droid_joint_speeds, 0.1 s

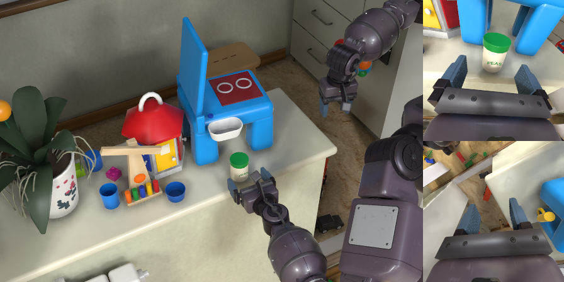R joints 114 21 -78 106 -83 84 -57, 439 152 1040, 1 0 -100, 26 97 0, 58. L joints -32 43 17 132 -38 -5 -96, 412 455 916, 99 -6 -10, -6 -100 -1, 94. Torso joints 187. Camera -467 952 2064, 65 -29 -70, -44 -90 -4

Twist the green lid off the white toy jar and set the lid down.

[0.00, 0.00, 0.00, 0.01, 0.00, 0.00, 0.01, 0.39, 0.23, -0.03, -0.10, -0.10, -0.04, -0.05, -0.02, 0.07, 0.000]
